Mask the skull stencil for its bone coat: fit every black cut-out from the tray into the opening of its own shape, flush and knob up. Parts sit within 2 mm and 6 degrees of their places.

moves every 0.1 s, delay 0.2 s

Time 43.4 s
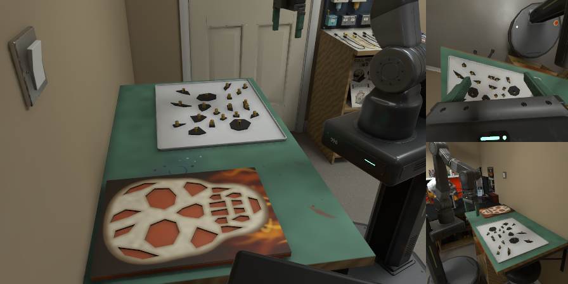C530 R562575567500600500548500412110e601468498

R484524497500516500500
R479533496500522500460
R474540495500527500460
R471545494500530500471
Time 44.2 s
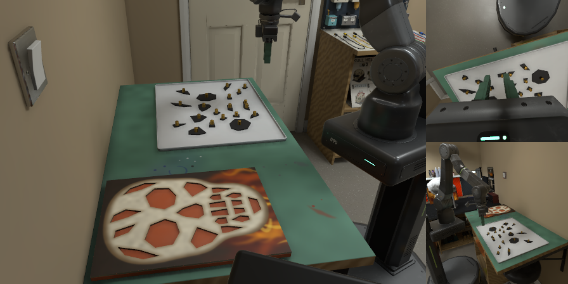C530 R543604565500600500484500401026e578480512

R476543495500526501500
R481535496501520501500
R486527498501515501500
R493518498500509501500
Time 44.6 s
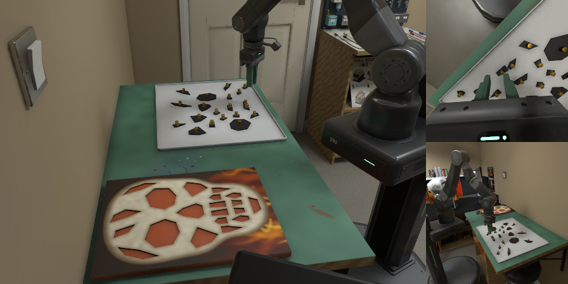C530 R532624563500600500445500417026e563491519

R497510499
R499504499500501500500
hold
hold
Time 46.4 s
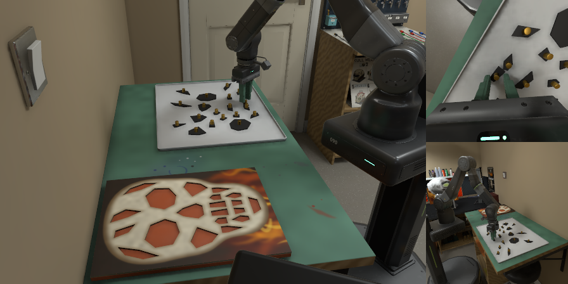C530 R529635562500600500435500424026e557498522

hold
R501500499
hold
hold
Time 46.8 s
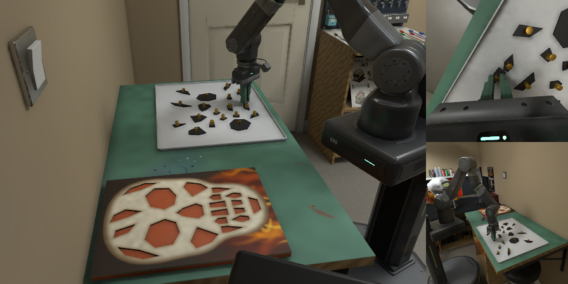C530 R529636562500600500435500424011e556498522

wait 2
R500493499
R500486498
R500482494500498501500
R499480487500496500500
R496480475500492500500
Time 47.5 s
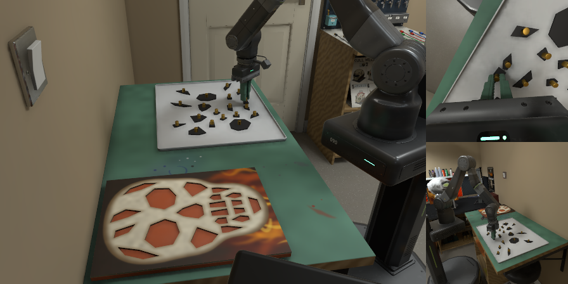C530 R529631561500600500436500423011e559495520

R493482464500488500500
R490486451500485500500
R489491441500482500500
R488495436500479500500
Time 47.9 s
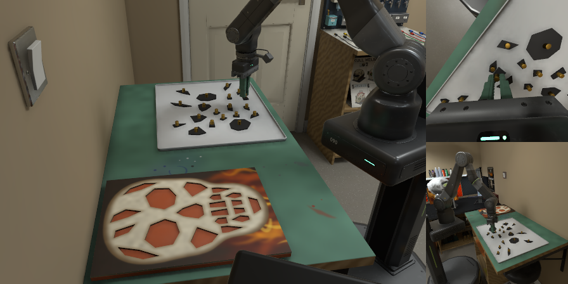C530 R526624546500600500450500413011e561488508

R488498435499479500500
R488500434499479500500
R488500434499479500500
R488500434499479500500
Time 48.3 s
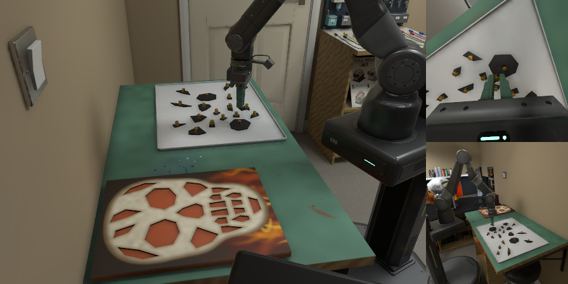C530 R521623518500600500479500402011e560484491

R487499434499479500500
R487499434499478501500
R488500433499478501500
R488500433499479500500
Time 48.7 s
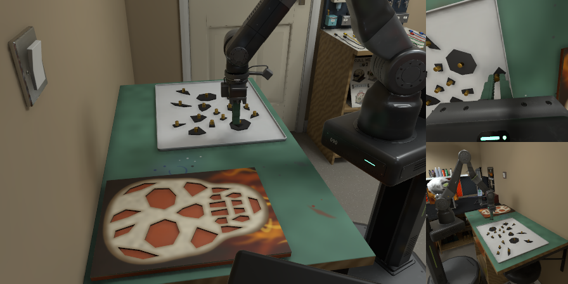C530 R515623489500600500512500401011e559484474

R488500434500479500500
R487500434499479500500
R487500434499479500500
R487502434499479500500
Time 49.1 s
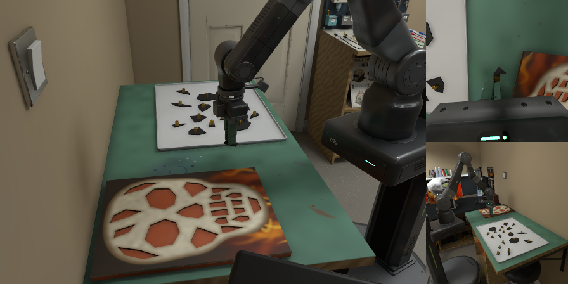C530 R510623460500600500543500409011e559486458

R488504435499479500500
R488507438499480500500
R489509443499481500500
R491509453499485500500
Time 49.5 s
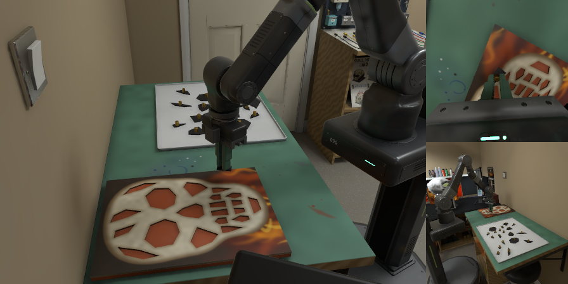C530 R505625432501600500568500427011e558491443

R493507465499489501500
R496505479500493501500
R499503490500496500500
R500501497
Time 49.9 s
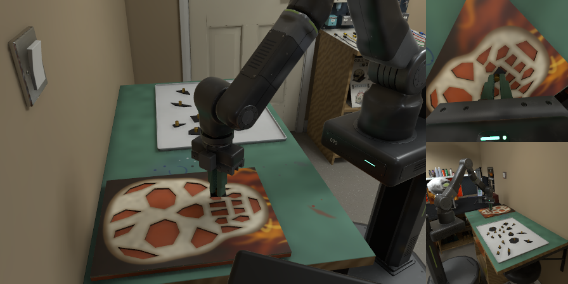C530 R502628416500600500580500440011e556497433

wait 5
R500499501
hold
hold
hold
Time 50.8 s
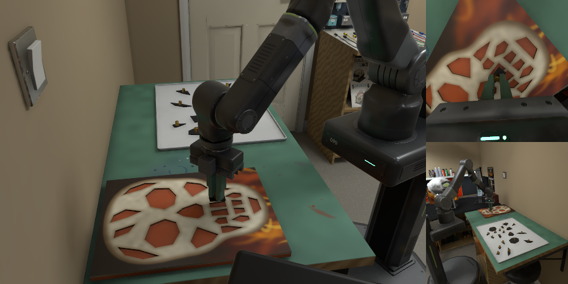C530 R501629415500600500581500442011e556497433

R502504501
R502509502
R501510501
R501509501
R501507501
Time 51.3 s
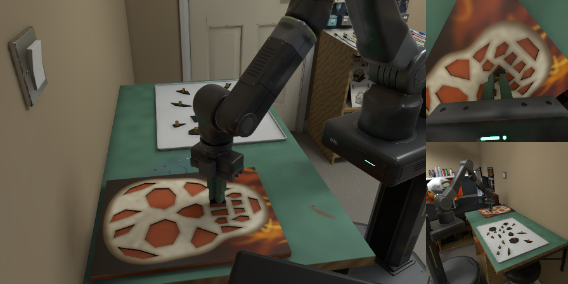C530 R502632416501600500581500442011e555499432

R501505501
hold
R501500500
hold
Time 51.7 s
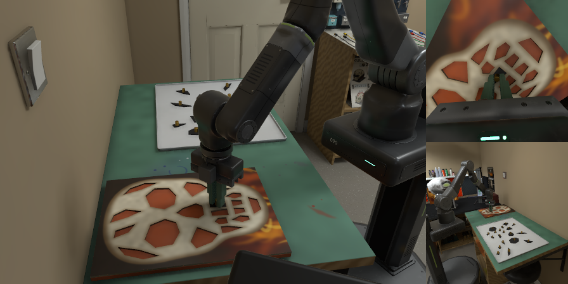C530 R502634416500600500581500442011e554500431

hold
R501500500500500500510
R501500500500500500507
hold
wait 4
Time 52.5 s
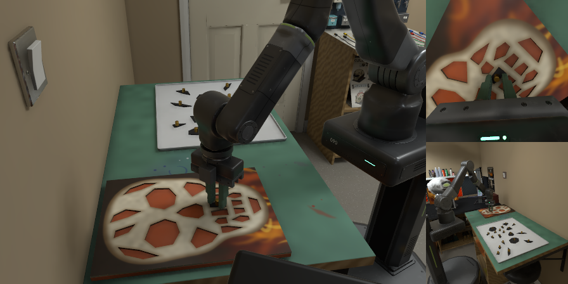C530 R502634416500600500581500442018e554500431

hold
R500495501
R500490502
R500486506500502500500
R499485512500503500509
R496486524500505500500
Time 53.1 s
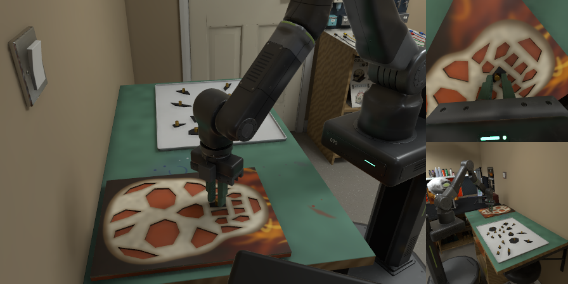C530 R502632416500600500581500441018e555498433

R494487536500508500500
R492490549500511500500
R491493558500513500500
R490497563500514500500
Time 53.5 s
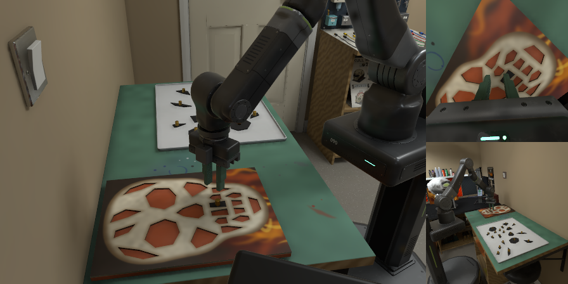C530 R499626428500600500575500434027e555494442

R490499564500514500500
R490500565500515501500
R489500565501515501500
R489502565501514500500
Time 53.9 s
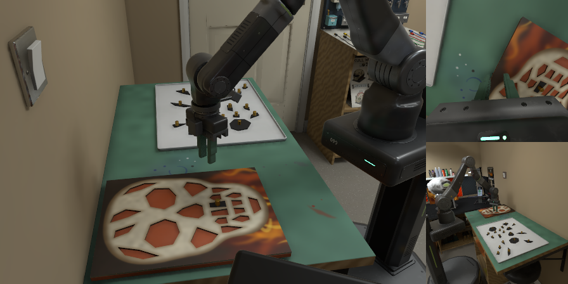C530 R494625456501600499559499419027e550492458

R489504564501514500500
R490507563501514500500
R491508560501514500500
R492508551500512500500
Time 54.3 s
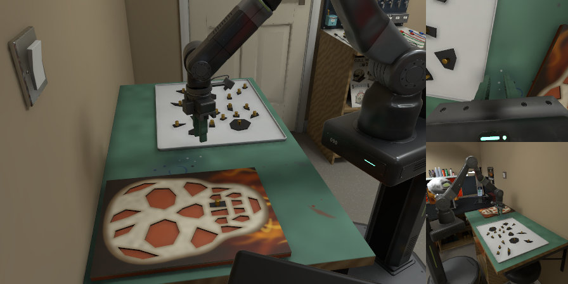C530 R489626484500600499540499408027e544496474

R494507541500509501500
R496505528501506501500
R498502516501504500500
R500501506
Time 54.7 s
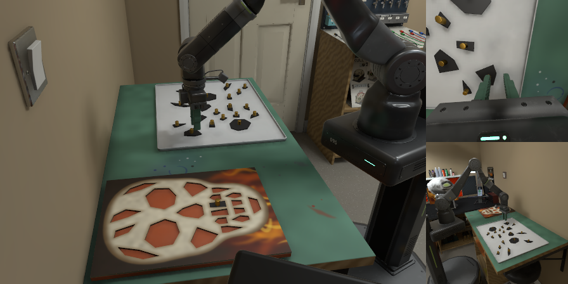C530 R485630505500600499524499403027e540500484

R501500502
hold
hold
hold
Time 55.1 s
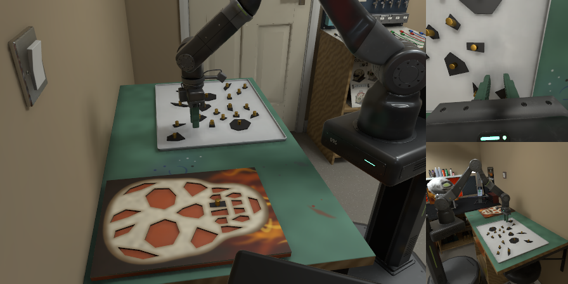C530 R485631508500600500522500402027e540501485

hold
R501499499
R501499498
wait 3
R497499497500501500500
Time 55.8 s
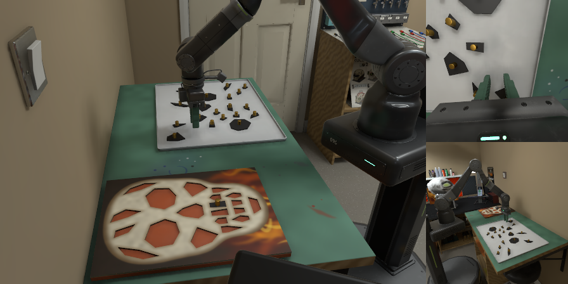C530 R485631507500600500522500402027e540501485

R492499494500503500500
R484499490500505500500
R477499486500507501500
R473499483500508501500
R474499484500508500500
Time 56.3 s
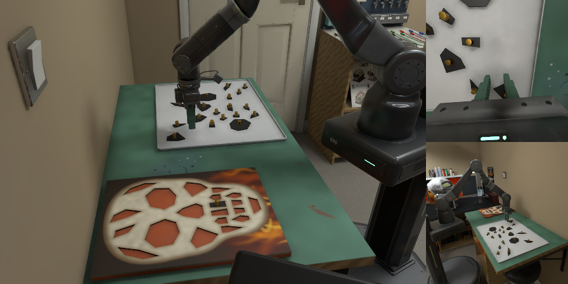C530 R479631504500600500517500401027e537504483

R481499488500505500500
R489499493500503500500
R495499497
hold
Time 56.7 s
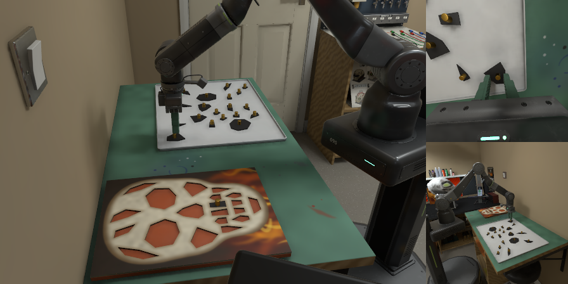C530 R469631498500600500507500400027e533508480

hold
hold
R502504500
R502509501
R501511501
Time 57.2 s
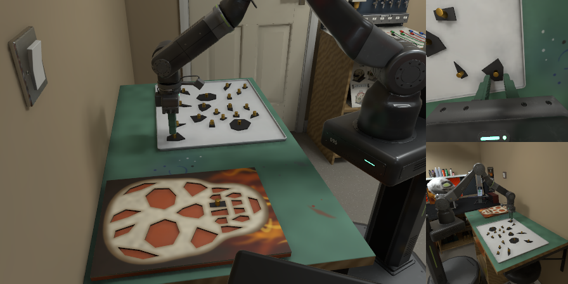C530 R468631498500600500506500400027e533509480

R501510500500500501473
R501506500
R501502500
R501500500
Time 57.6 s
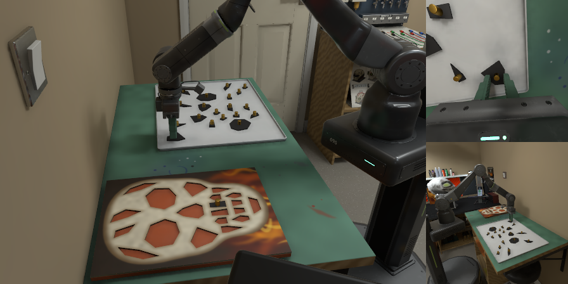C530 R469636498500600500506500400025e531511480

hold
hold
R501494500
R501487499
R502481494
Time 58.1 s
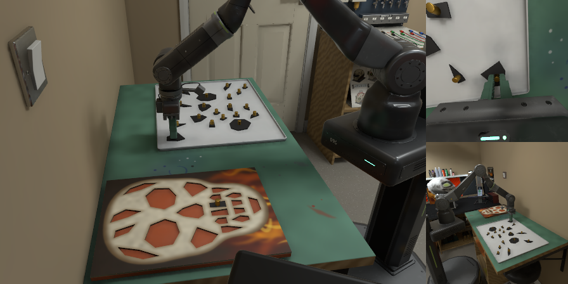C530 R469636498500600500506500400011e531511480

R504479488500499500500
R506480477500497500500
R508481466500495500500
R511485454500493499500
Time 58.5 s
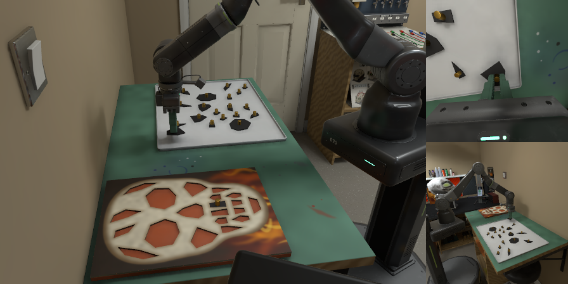C530 R470627493500600500508500400011e536505477

R513490446500493499500
R514495441500492500500
R515498439500492500500
R515499439499492500500
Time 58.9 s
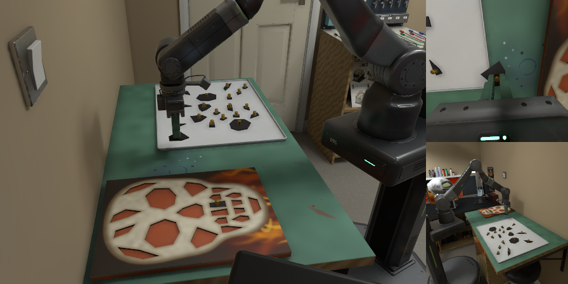C530 R475623470500600500519500402011e541500464

R514499439499491500500
R514499439500491500500
R514499439500492500500
R514499440499492500500
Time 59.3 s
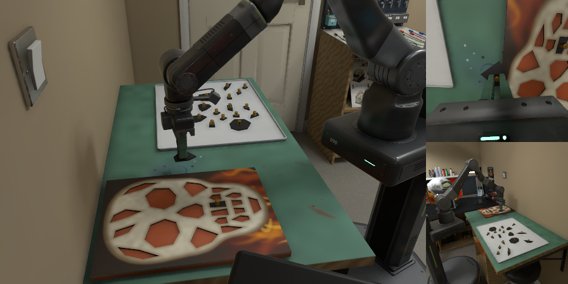C530 R482623440500600501533500406011e546499450

R514500440499492500500
R514502439499492500500
R514504440500491500500
R514507443500492500500
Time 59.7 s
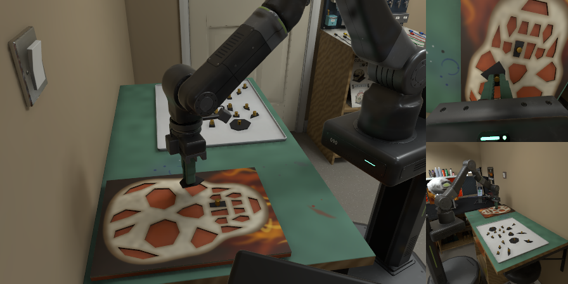C530 R487624417500600500543500410011e551500436

R513509448499493500500
R510508458499494500500
R507507469499496500500
R504505481499497500500
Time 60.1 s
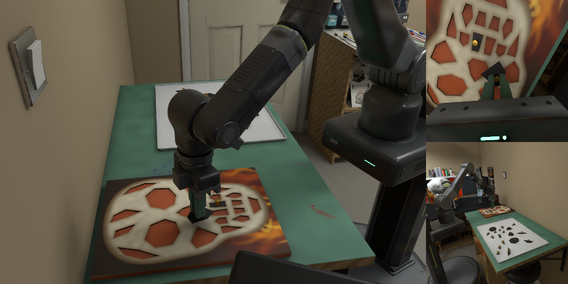C530 R493627394500600500553500415011e554506423

R503503491
R501500497
hold
hold
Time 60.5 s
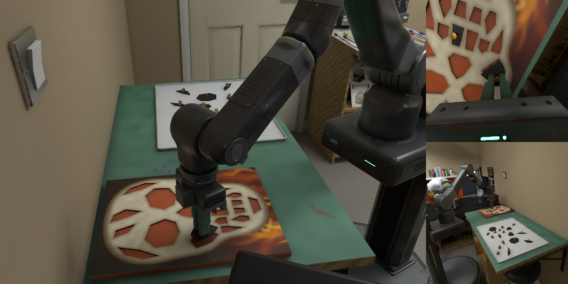C530 R494629389501600500555499417011e555508420

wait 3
R500499502
hold
hold
R501499501
hold
R501500501
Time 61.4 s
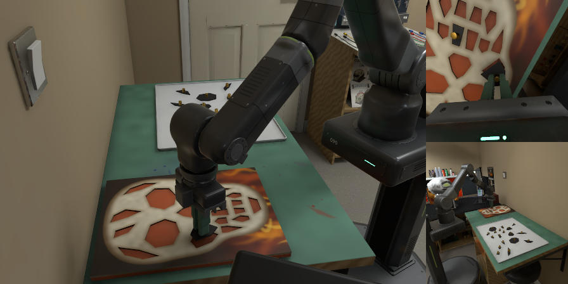C530 R494629389501600500555499417011e555508420

R501504501
R501507500
R500509500
R500509501
R501507501
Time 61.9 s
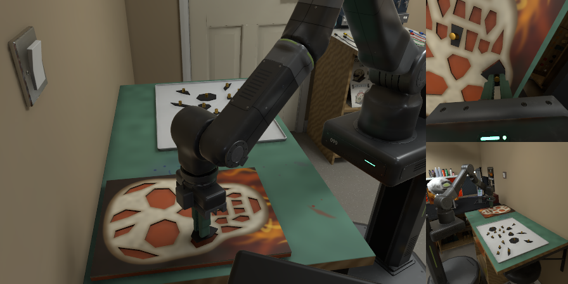C530 R494631389501600500555499417011e554509420

R501504501500499501500
hold
R500500500500500500500
hold
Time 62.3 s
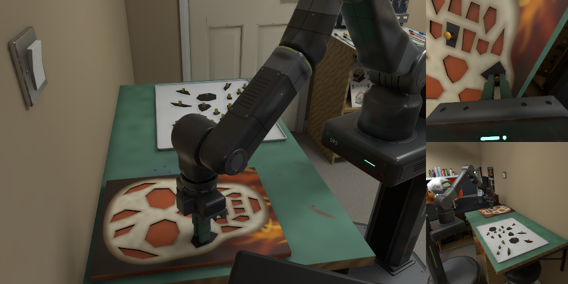C530 R494634389500600500556500417011e553510419

hold
R501500501500500500510
R501500501500500500507
hold
hold
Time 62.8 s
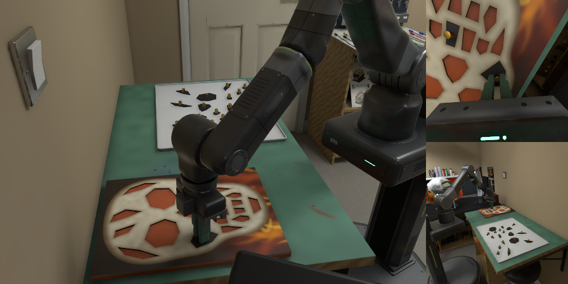C530 R494634389500600500556500417011e553511419

hold
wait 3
R501494501
R501489502
R501486506500501500500
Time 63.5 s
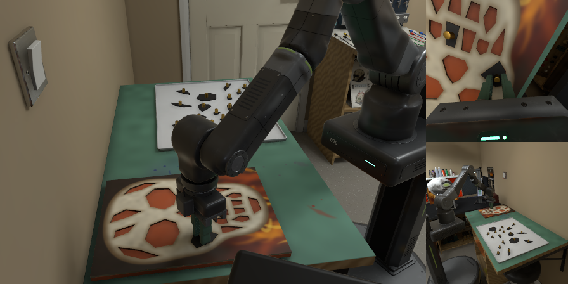C530 R494634389500600500556500417018e553510419

R501486512500503500509
R501486524500505500500
R502487536500507500500
R502490548500510500500
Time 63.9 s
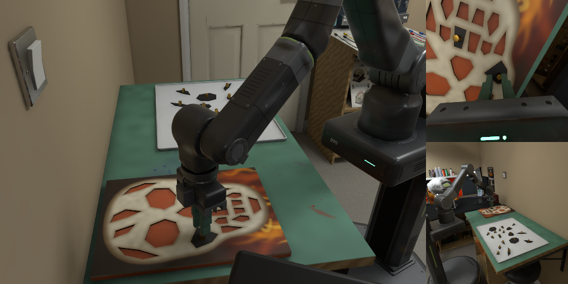C530 R494629393500600500553500415018e555505423

R503493557500512500500
R503496562500513500500
R503498563500514500500
R503499563501514500500
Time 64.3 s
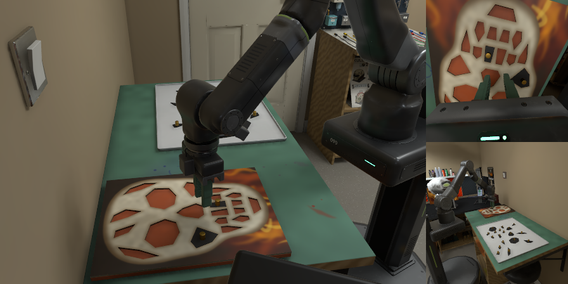C530 R494625415500600499539499408027e554497436

R503499563501514500500
R504499563500513500500
R504500564500513500500
R503500564501514500500
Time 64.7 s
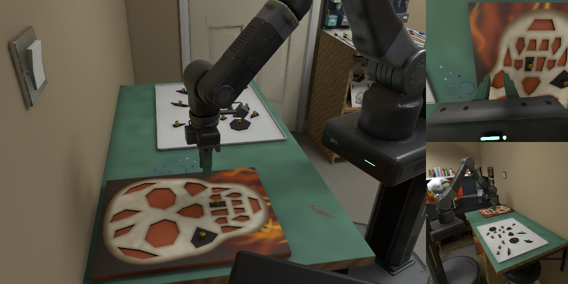C530 R495625442500600499519499402027e552493451

R503499563501514500500
R504499563501513500500
R503500563501513500500
R503502563500514500500
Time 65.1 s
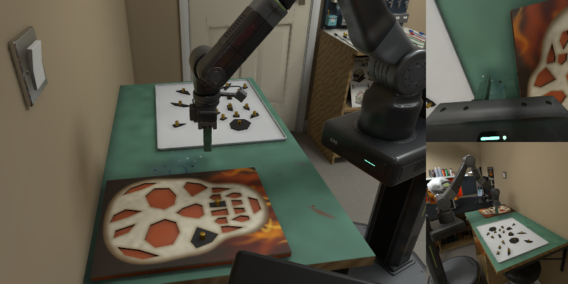C530 R496625470500600499498499400027e550491466

R503505562500514500500
R503507561501513500500
R503508559501512500500
R504508551501511500500
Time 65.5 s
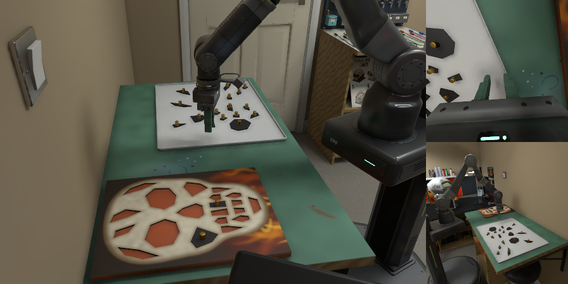C530 R497627498500600499477499403027e547493482

R503507540501509500500
R502505526501506500500
R502503516501503500500
hold
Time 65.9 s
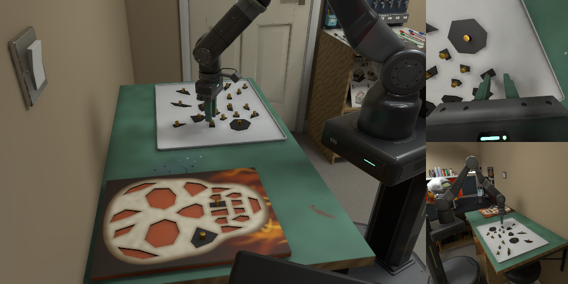C530 R497630518500600499463500407027e545497493

R501499501500501501500
hold
hold
hold
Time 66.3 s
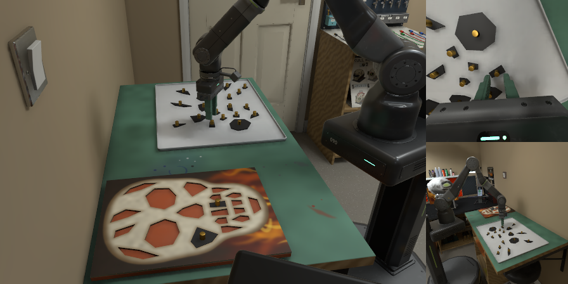C530 R498631521500600500461500408027e545497494

hold
R501499499
R501499498
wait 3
R501505500
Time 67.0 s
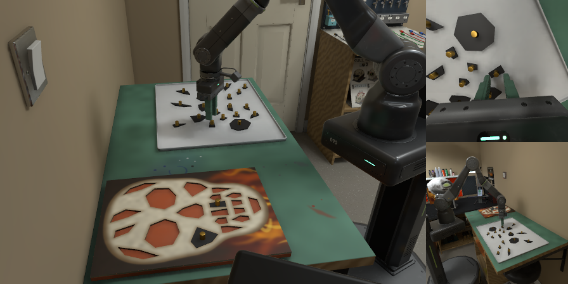C530 R498631521500600500461500408027e545497494

R501510501
R501511501
R501510500500500500473
R501506499
R501502500
